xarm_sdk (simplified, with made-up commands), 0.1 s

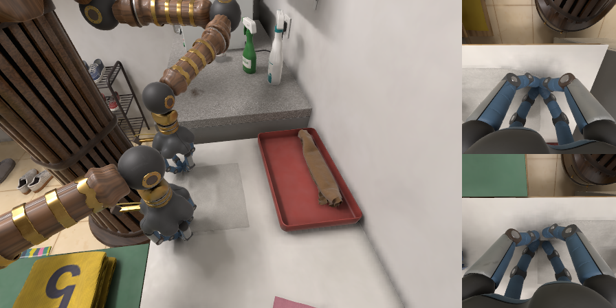R 583 -270 838, 0 0 -100, 34 94 0, 16, tips 0 -12 179, 23 0 178, 0 23 178, -12 0 179. L 481 -58 835, 0 0 -100, -94 34 0, 3, tips 0 11 175, 12 2 175, -2 -11 175, -10 0 174. Base. Camera 834 -444 1419, -26 62 -74, 94 33 -5
right.set_servo_cartesian([582.8, -270.3, 838.0, 180.0, 0.2, 159.9])
right.set_gripper_position(67)
right.move_thumb(0.0, -12.5, 178.7)
right.move_index(22.5, 0.3, 178.2)
right.move_middle(0.4, 22.6, 178.1)
right.move_ring(-12.1, 0.3, 178.8)
left.set_servo_cartesian([480.7, -57.6, 835.3, -179.9, 0.0, -110.2])
left.set_gripper_position(12)
left.move_thumb(0.0, 11.0, 174.9)
left.move_index(11.8, 2.0, 174.8)
left.move_middle(-1.9, -11.3, 174.9)
left.move_ring(-9.6, 0.4, 174.3)
base.move(0.0, 0.0, 0.0)

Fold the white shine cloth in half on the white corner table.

right.set_servo_cartesian([582.1, -270.0, 835.9, 180.0, 0.0, 159.9])
right.set_gripper_position(55)
right.move_thumb(0.0, -7.6, 178.7)
right.move_index(24.0, 0.3, 178.7)
right.move_middle(0.4, 24.0, 178.6)
right.move_ring(-7.1, 0.4, 178.8)
left.set_gripper_position(0)
left.move_thumb(0.0, 7.2, 173.3)
left.move_index(5.4, 0.0, 170.1)
left.move_middle(0.1, -4.5, 170.0)
left.move_ring(-2.4, 0.0, 170.3)
